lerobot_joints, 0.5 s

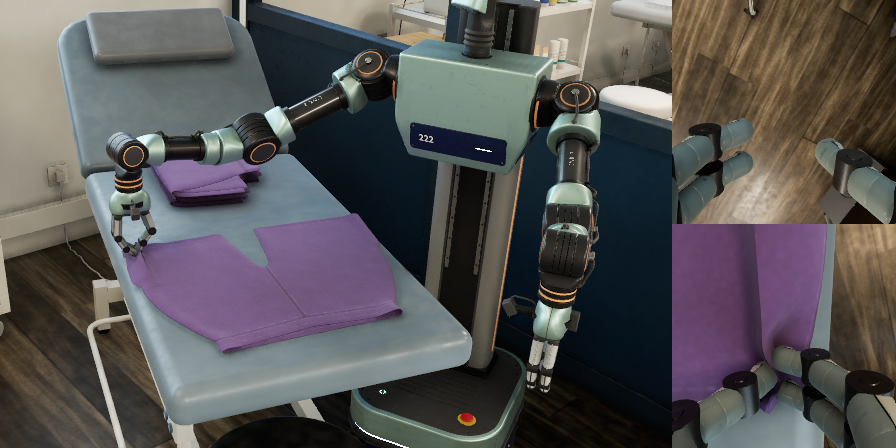R joints 46 41 46 28 -99 12, 539 -610 21, 0 0 -100, 77 -64 0, 0, tips 0 -13 145, 12 0 145, -12 0 145. L joints 55 12 58 7 -112 -5, 646 344 79, 0 0 -100, -100 -3 0, 39, tips 0 29 145, 12 -28 146, -12 -28 146. Torso joints 539. Base. Camera 1887 497 913, -82 -37 -43, -43 90 5
{"right_j1.pos": 46.2, "right_j2.pos": 41.4, "right_j3.pos": 45.9, "right_j4.pos": 27.6, "right_j5.pos": -98.9, "right_j6.pos": 11.9, "right_grip.pos": 0, "right_thumb_x.pos": 0.0, "right_thumb_y.pos": -12.6, "right_thumb_z.pos": 144.8, "right_index_x.pos": 11.5, "right_index_y.pos": 0.2, "right_index_z.pos": 145.0, "right_middle_x.pos": -11.5, "right_middle_y.pos": 0.5, "right_middle_z.pos": 144.7, "left_j1.pos": 54.6, "left_j2.pos": 11.9, "left_j3.pos": 57.7, "left_j4.pos": 7.3, "left_j5.pos": -112.5, "left_j6.pos": -5.1, "left_grip.pos": 31, "left_thumb_x.pos": 0.0, "left_thumb_y.pos": 28.9, "left_thumb_z.pos": 145.3, "left_index_x.pos": 11.5, "left_index_y.pos": -27.6, "left_index_z.pos": 146.3, "left_middle_x.pos": -11.5, "left_middle_y.pos": -27.6, "left_middle_z.pos": 146.3, "t1.pos": 539.1, "forward.pos": 0.0, "left.pos": 0.0, "turn_left.pos": 0.0}

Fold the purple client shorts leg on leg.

{"right_j1.pos": 36.8, "right_j2.pos": 46.6, "right_j3.pos": 64.3, "right_j4.pos": 36.6, "right_j5.pos": -104.0, "right_j6.pos": 19.9, "right_grip.pos": 0, "right_thumb_x.pos": 0.0, "right_thumb_y.pos": 17.8, "right_thumb_z.pos": 126.5, "right_index_x.pos": 11.5, "right_index_y.pos": -20.6, "right_index_z.pos": 132.8, "right_middle_x.pos": -11.5, "right_middle_y.pos": -20.0, "right_middle_z.pos": 132.7, "left_j1.pos": 54.5, "left_j2.pos": 11.9, "left_j3.pos": 57.8, "left_j4.pos": 7.4, "left_j5.pos": -112.6, "left_j6.pos": -5.0, "left_grip.pos": 31, "left_thumb_x.pos": 0.0, "left_thumb_y.pos": 29.2, "left_thumb_z.pos": 145.3, "left_index_x.pos": 11.5, "left_index_y.pos": -27.8, "left_index_z.pos": 146.2, "left_middle_x.pos": -11.5, "left_middle_y.pos": -27.8, "left_middle_z.pos": 146.2, "t1.pos": 539.2, "forward.pos": 0.1, "left.pos": -0.1, "turn_left.pos": 0.0}
